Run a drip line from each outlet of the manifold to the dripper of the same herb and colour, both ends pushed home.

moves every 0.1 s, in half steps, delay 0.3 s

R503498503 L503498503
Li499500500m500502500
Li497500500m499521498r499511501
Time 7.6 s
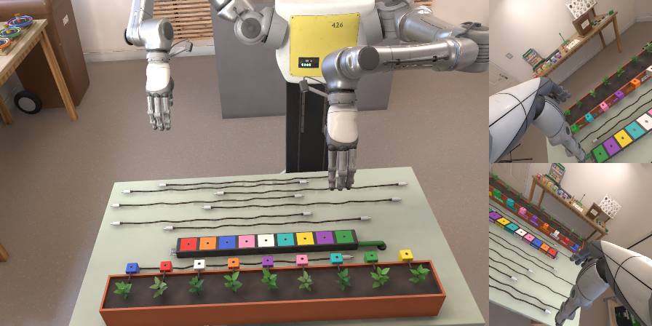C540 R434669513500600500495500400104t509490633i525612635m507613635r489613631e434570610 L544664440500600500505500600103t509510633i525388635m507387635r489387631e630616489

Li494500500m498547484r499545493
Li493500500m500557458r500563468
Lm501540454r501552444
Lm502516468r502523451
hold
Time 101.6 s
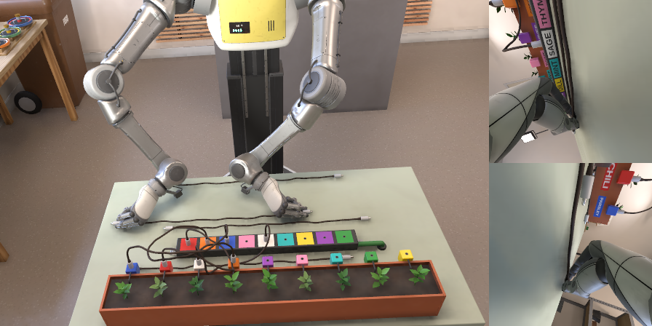C540 R388742473412547499501499400000t516538636i517560636m507548568r489546561e386649530 L532742477588548504495500600000t516463636i517440637m507453571r489455562e549655517

R528428502480516468500t503528490i504474489 L530408497497500536500t505465484i507534483m500499499r500498499e601412470
R530430500480518468500t503530488i505471487e473460505 L531410496497500536500t505465485e603420483
R532438497482518470500t504533486i506468485 L532416489499500534500t505465485e600426494
R538440494483518468500t504534485i505467483 L533420484499500534500t505465485e598428503
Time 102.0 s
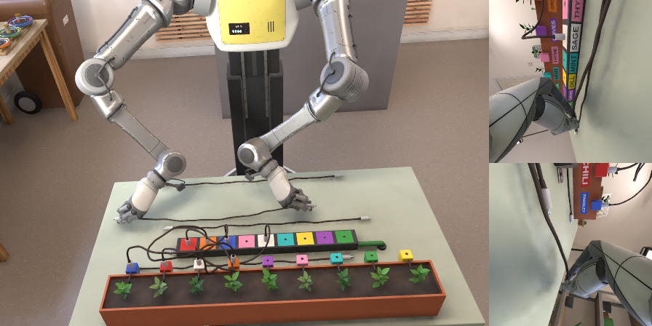C540 R393732473422563501490490401000t516538636i517561637m507548568r489547560e379642532 L536729476576564503496500600000t516462636i517440637m507452568r489454560e567641510

R542444495483518468500t504532486i505469485 L533424482500500535500t505465485e600432513
R548444495482518470500t503524491i504477490m500501499 L533424479499500537500t505465485e597440521
R551446495482518470500t502518494i502483494 L531428475499500534500t505465485e588444526
R555448493482518470500t502519494 L531434469499500534500t505465485e581450530
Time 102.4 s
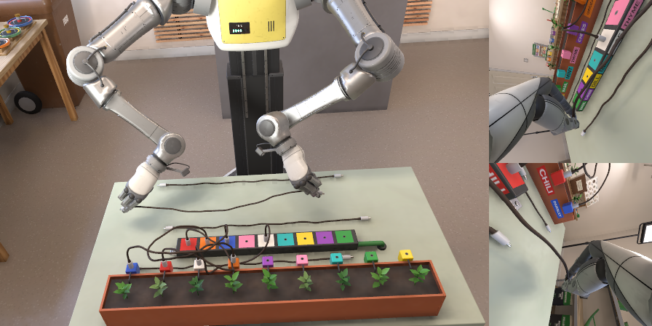C540 R401720472439579501474481405000t516538636i518561637m507548568r489547560e375635534 L542713473558581502497500600000t516462636i517440637m507452568r489453560e588626510

R556452492482518470500t502519494 L529438462497500536500t504467486i506532485e577454535
R560456490482518470500t502519494i503481493 L529440459497500536500t503472489i505527488m500500499
R565458489483518468500t502518494m500499500 L526444454497502536500t504469487i506530486
R566460487483518468500t502519494 L523446448499502537500t503470488i505530487
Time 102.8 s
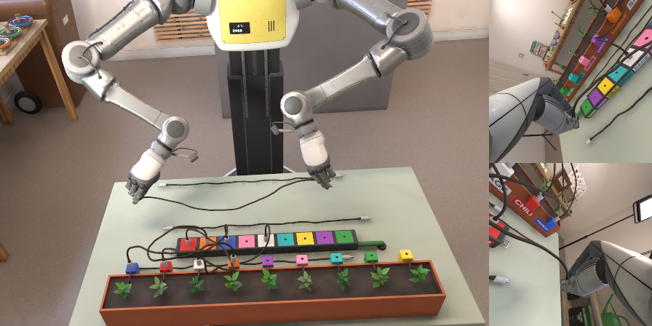C540 R413710470458590497457477413001t516538636i517561637m507549567r489547560e374633534 L547700466536593501497501600000t516462636i517440637m507452568r489453560e605615516

R573464485482518470500t502519494e526514480 L519452444499500537500t503475491i504525490
R576466485482518470500t502520493i503480492e532516477 L511454440497500536500t503472489i505528488
R580468484482518470500t502519494i503481493e537524477 L506460435497502536500t504469488i505531486
R584472482482518470500t503522493i504479492e540528477 L498462431497502536500t504467486i505534484
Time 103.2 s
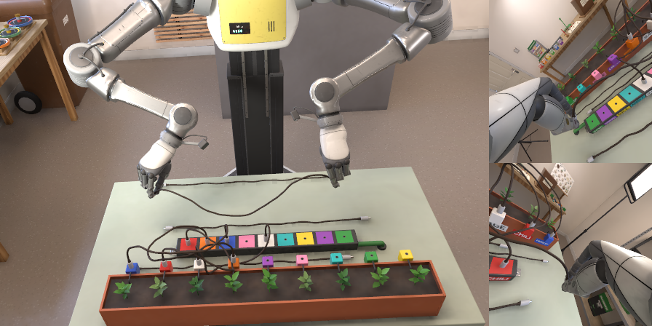C540 R427703467478597489441478422001t516538636i517561637m507549567r489547560e377636532 L550689455512599500498501600000t516462636i518440637m507452567r489453560e617609524

R590476482482516470500t503525491i505476490e551532474 L491466430497500536500t504465485i506535483
R593478482482516470500t503528489i505473488e557534473 L484468429497500536500t504465485
R597480483482518467500t504531487i506471486e561538475 L476474429497500536500t504465485
R598484484482518467500t504533486i506468485e568540476 L469478431497500536500t505465485
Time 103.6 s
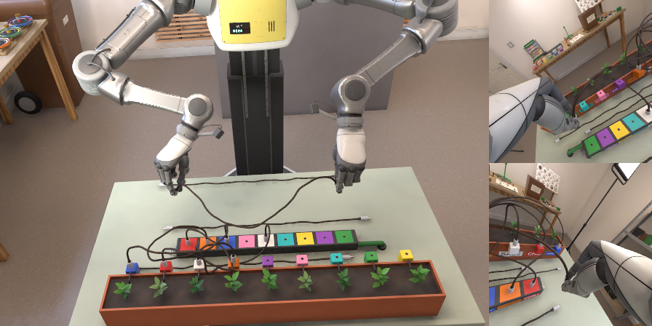C540 R446697462497597478428483433000t516538636i517561637m507549567r489547560e385641527 L549682441487599499498501600000t516462635i518440637m507452567r489453560e619607526

R601488484483516471500t504534485i507467484e577540475 L462482432497500533500t505465485
R600492483485514475500t504534485e581536477 L458488437497500527500t505465485
R590508482488510484500t504534485e578532479 L455508445497500519500t505465485
R574528481492504490500t504534485e571526484 L457530458498500511500t505465485
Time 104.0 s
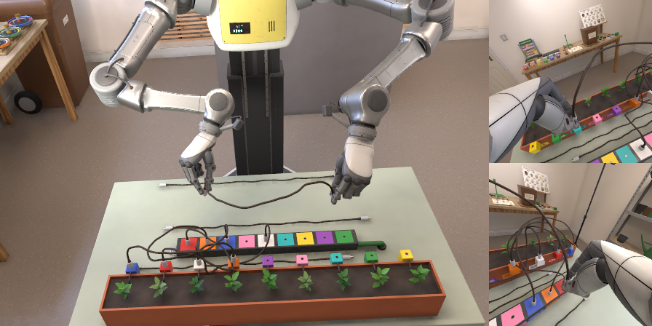C540 R467693457515593465417493445000t516539636i517561637m507548567r489547560e399649522 L542677426463593498499501600000t516462635i518440637m507452567r489453560e614609522

R551556479t504534485e556528495 L459558476t505465485
R532574477t504534485e544530502 L461578489t505465485
R517588478499500499500t504534485e537532507 L465592500t505465485
R512590478t504534485e536532508 L468592503t505465485
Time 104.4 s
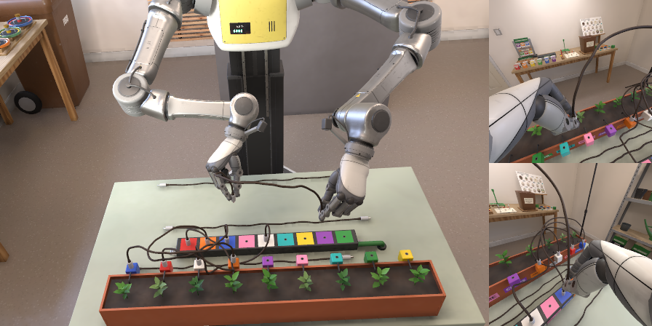C540 R483699453521589459414497449000t516539635i517561637m507548567r489547560e413655519 L534681416454589498499502600000t516462635i518440637m507452567r489453560e605616516

R509586481t504534485e534530510 L473586505t505465485
R506574487t504534485e530526509 L478574504t505468487i506532485
R501554493t504534485 L486554503t504469488i505531486
R497534497t504534485 L493534505t503477492i504523491r500500499
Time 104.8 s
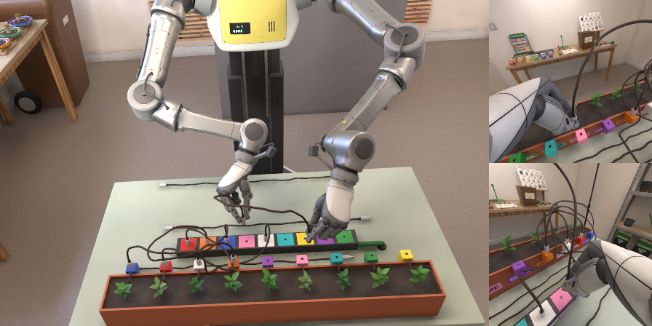C540 R487717447521589459414497449000t516539635i517561637m507548567r489547560e421661520 L528700416454589498499502600000t516462635i518440637m507452567r489453560e597629515

R499514501t503531487i506469485 L496514504t503481494i503519493
Rt502523492i504477491 Lt503481494
Rt501518494i503482493 Lt503481494
Rt501518494
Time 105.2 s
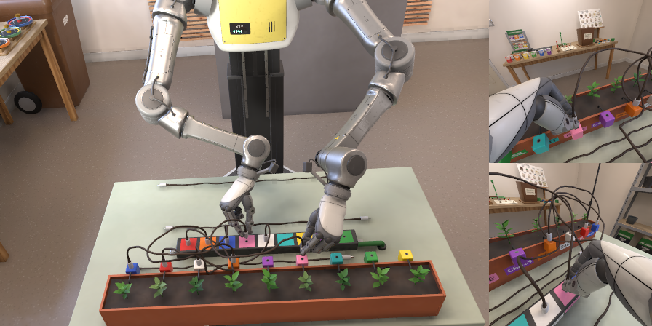C540 R488726446521589459414497449000t516539635i517561637m507548567r489547560e424664522 L526709416454589497499502600001t516463636i517440637m507452567r489453560e594636515

Rt502518494
Rt502518494
R496498502t502518494
Rt502518494 L497496506
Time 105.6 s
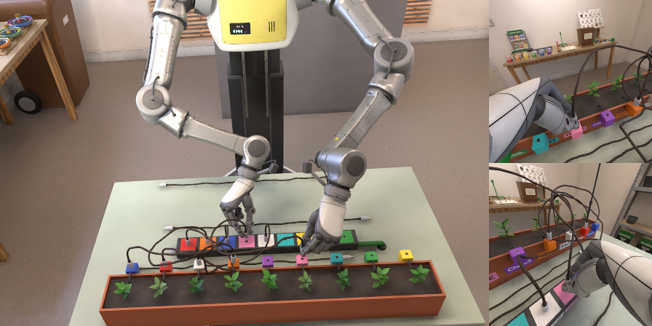C540 R488726446521589459414497449001t516538636i517561637m507548567r489547560e424664522 L526709416454589497499502600001t516463636i517440637m507452567r489453559e594636515

Rt502518494
Rt502518494
Rt502518494
Rt502518494
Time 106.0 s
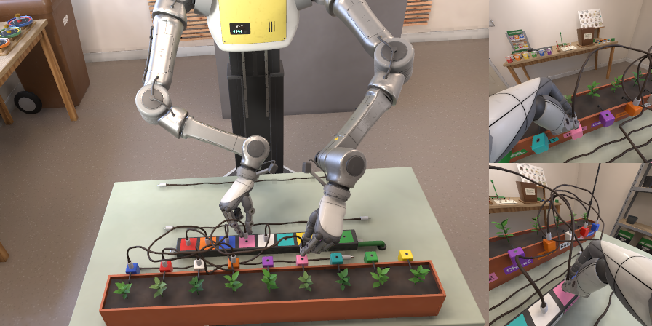C540 R487726446521589459414497449001t516538636i517561636m507548567r489547560e423664522 L526708416454589497499502600001t516463636i517440637m507452567r489453559e594636515

R500502503t502518494 L499500504499500504500
R500506506496500499500t502519494 L500506503496500510500
R502510507493500499500t502519494 L502512504496500513500
R500510506t501518494 L500512503
R500510503t501518494 L499510504
R499510501t501518494 L497508503
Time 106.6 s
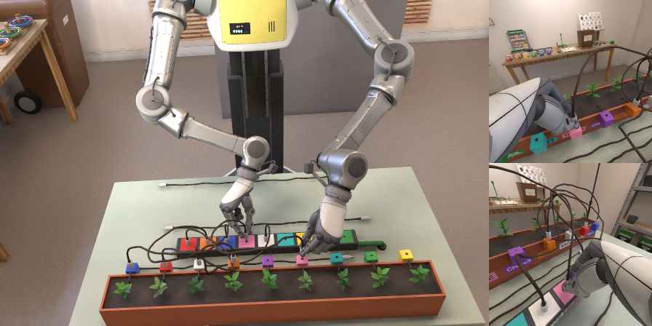C540 R487727447522588457414496449001t516538636i517561636m507548567r489547560e423666523 L526710416449586496498504600001t516463636i517440637m507452567r489453559e594639516

R499510501t501519494 L496508504
R499508501t501519494 L499506504
R499508501t502522493i504479492 L500506503
Rt502524491i504476490 Lt503478492i504523491m500500501r500500501
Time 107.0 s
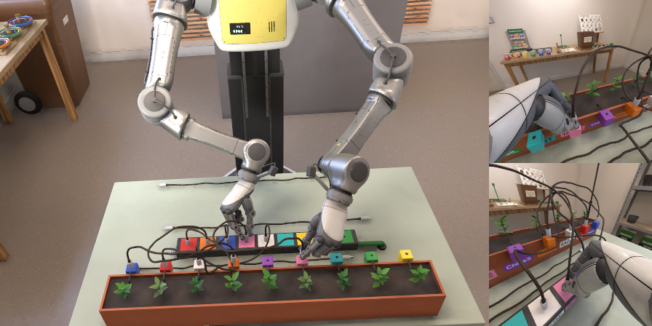C540 R487729447522587456414496449001t516538635i517561636m507548567r489547560e424667524 L525712416448586496498504600001t516463636i517440637m507452567r489453559e593641517

Rt503527490i505473488 Lt504475491i505526490
Rt503530488i502470486 Lt504472490i505529488
R499504501t504532487i504467484 Lt504470488i505532485
Rt504534485i507466483 Lt505466486i507534484
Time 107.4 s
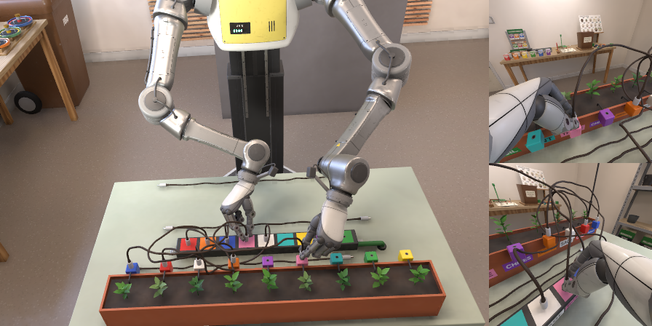C540 R488730447522587456414496449000t516539635i520561637m507548567r489547560e424667524 L526712416448586496498504600000t516462635i518439637m507452568r489453560e593641517

Rt504533485 Lt505465485i507534483
Rt504533485 Lt505465485
Rt504533486 Lt505465485
Rt504536484i507464481 L499504504t506462483i508537481
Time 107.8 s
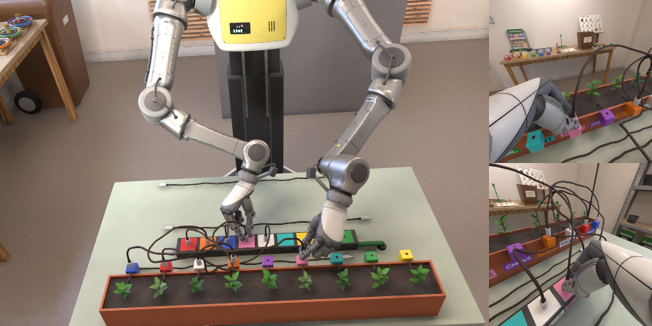C540 R487730447522587456414495449000t516539635i517561636m507548567r489547560e424667524 L526712416448586496499504600000t516463636i517440637m507452568r489453560e593641517

R500506503t505537483i508463480 L499506504t506461482i508538480
R500510503t505537483 L499508504t506461482
R500512503t504537483 L499512504t506461482
R499516501t505537483e509514511 L499516504t506461482
R499518501t505537483e511520515 L499518504t506461482
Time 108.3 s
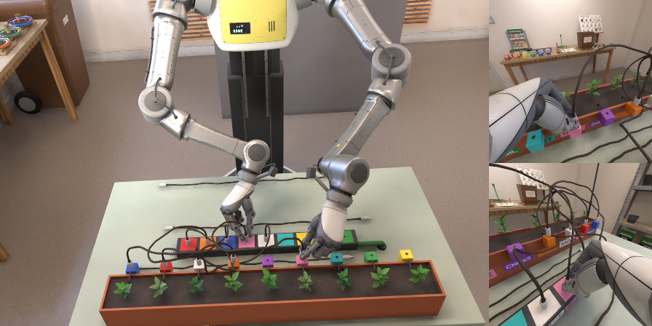C540 R487730447522587456414495449000t517539635i517561636m507548567r489547560e424667524 L526713416448585495499504600000t516462636i517440637m507452568r489453560e593641517

R497520503t505537483e510520512 L499518504t506462482
R499524501t505537483 L499522504t506462482
R499526501t505538482 L497522503t506462482
Rt505538482 Lt505462483
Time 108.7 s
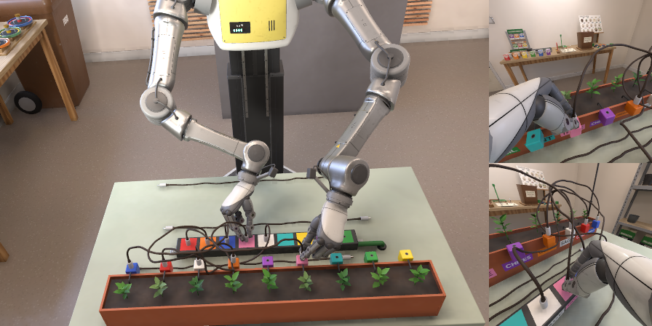C540 R487730447522587455414495449000t517539635i517561636m507548567r489547560e425670526 L526714416448585495498505600000t516462635i517440637m507452568r489453560e592642517

Rt505538482 Lt505462483
Rt505538482 Lt505462483
Rt505538482 Lt505462483
Rt505538482 Lt505462483
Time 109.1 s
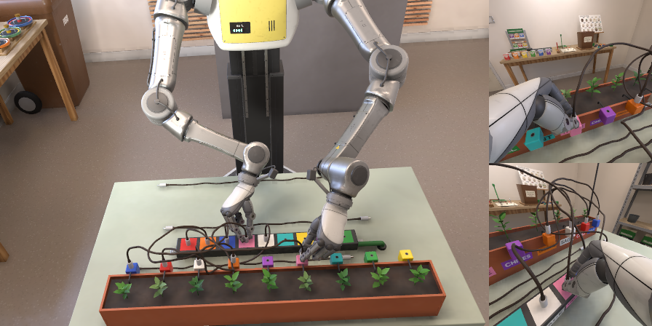C540 R488732447522587455414495449000t517539635i517561636m507548567r489547560e425670526 L526715416448585495498505600000t516462635i517440637m507452568r489453560e591643517

Rt505538482 Lt505462483
Rt505538482 Lt505462483
Rt505538482 Lt505462483
Rt505538482 Lt505462483
Rt505538482 Lt505462483
Rt505538482 Lt505462483
R499512501t505538482 L497510506t505462483
R499508501t505538482 L497504506t505462483
R499504501t502520493i503480492 L496500504t502480493i503521492
Rt500501500i500500501 Lt500501500i500501500
R497502503t500499500 L497498506i500499500
R497500503i500500499
R496490507t500501500i500498499 L502490504
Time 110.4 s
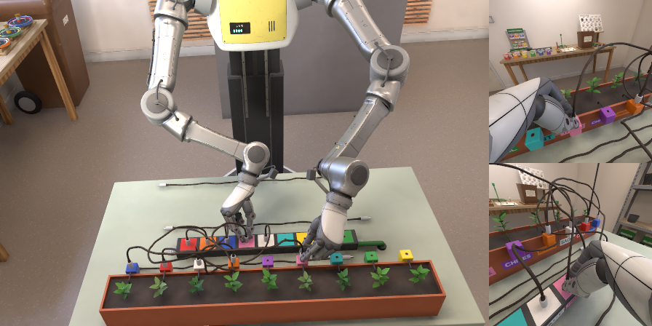C540 R488731447522587456414496449000t516539635i517561637m507548567r489547560e425670526 L526714416448586496498504600001t516463635i517440637m507452568r489453560e592643517

R494480513i500500499 L509478505t500500499
R488462525t500499499i500504498 L522460506t500503499i500497499e520464496
R482442538t499496498i499509497m500499504r500498503 L534444510t499505499i499493498m500499503r500502504e532448497
R468434544500496500500t499493499i499511498r500497507 L530440509t499507500i499491499m500502507r500501505
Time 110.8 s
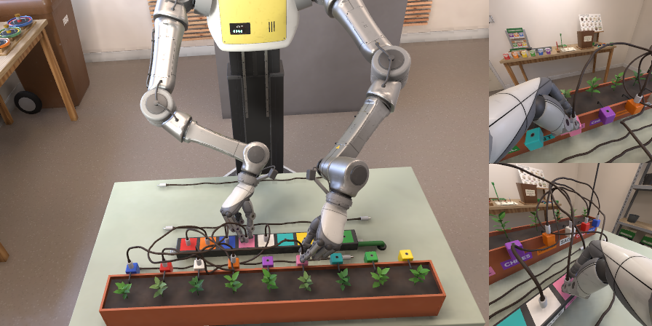C540 R487731447521587456414496449003t516536636i517561637m507548567r489547560e424670526 L526714416449586496498504600003t516464636i517438637m507451568r489453560e594642517

R451434545501492501500i499508500m500499508r500497507e424474506 L515448508t499505500i499493500m500501505r500501506
R432440541503486500500i500503501m500500504r500499506e406466511 L486464503t500501500m500501507r500501506
R415446536504480501500r500500504e392458520 L455482502501500499500i500499500m500500506
R405452533504478501500i500499500m499500502r500500503e384450532 L435496503m500501504r500502504
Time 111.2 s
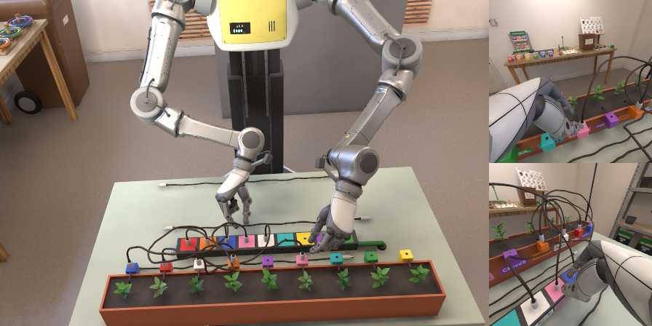C540 R482719455522587457415496447011t515532634i516570635m507547571r489544565e412667528 L532703417448586495498504600012t515470635i516431635m507453573r489454564e601633518

R401456531504476501500e382440541 L428500502501500499500t500499500m499500502r500501502
R400460533504474501500m500500502e383434551 L426502500501500499500
R401464534504474501500t500501500m500500502r500500501e389432559 L425502499501500499500
R400472533503476500500m500500502e395428567 L424502501m500500501
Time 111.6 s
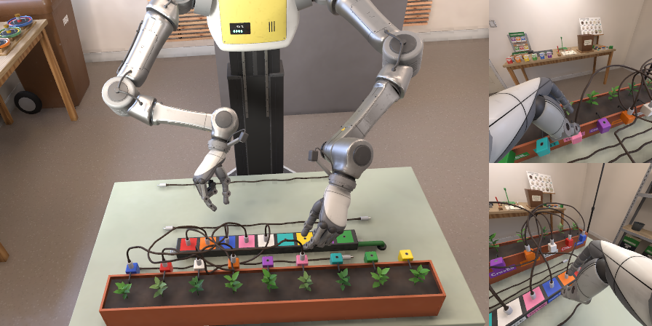C540 R465709462527588462423496436013t515530634i516572635m507547575r489544570e388657534 L523700417449586496498503600013t515470635i516429636m507453579r489456571e596633515

R397484533503476500500i500499500m500500502e404428575 L424500501503500500500
R397492533503474503500m500500502e414424579 L422500502
R397496533503474503500m500500502e427426580 L424498501
R405504533504476501500e441430573 L429506500
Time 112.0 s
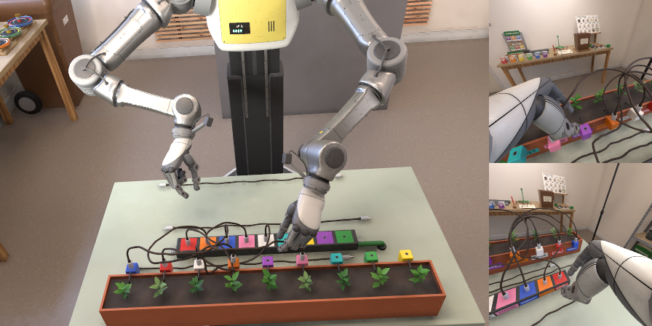C540 R445702468533589469436498424012t515531634i516572635m507547578r489544571e366642548 L507701416450586498498502600012t515470635i516429636m507453580r489457571e584635511

R421516528503476500500 L441516500501500499500i500501500
R443524518503480500500m500501501 L458526502
R468528511503486500500 L477528501
R487522505501492501500 L493522502
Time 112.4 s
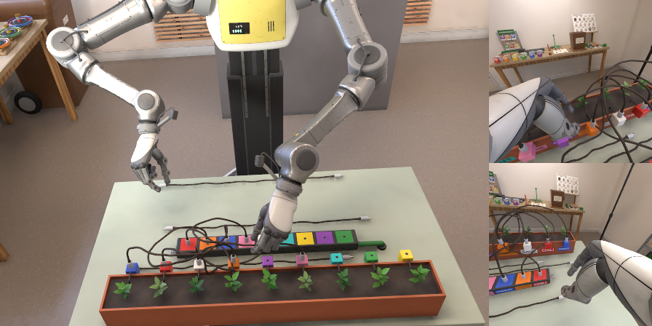C540 R425703475536591478450499413012t515531634i517571635m507546579r489544571e353628564 L492702416450586499499501600012t515470635i516429636m507453580r489457571e570637509

R497510503500496500500 L503510503
hold
Lr500500501
hold
